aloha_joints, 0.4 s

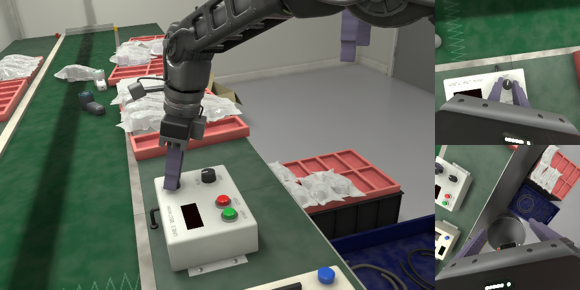R joints -32 11 -12 104 -17 73 26, 446 -122 1048, 0 0 -100, 0 -100 0, 110. L joints -7 61 2 58 -36 56 49, 711 138 844, 22 10 -97, 41 -91 0, 25. Torso joints 537. Camera 293 620 1227, 48 -75 -45, -86 -50 -8
[-0.125, 1.071, 0.039, 1.009, -0.622, 0.979, 0.854, 0.23, -0.565, 0.192, -0.215, 1.820, -0.300, 1.271, 0.459, 1.00, 0.537]

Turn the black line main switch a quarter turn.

[-0.052, 1.033, 0.123, 1.066, -0.638, 0.925, 0.528, 0.12, -0.565, 0.193, -0.215, 1.819, -0.300, 1.272, 0.459, 1.00, 0.537]
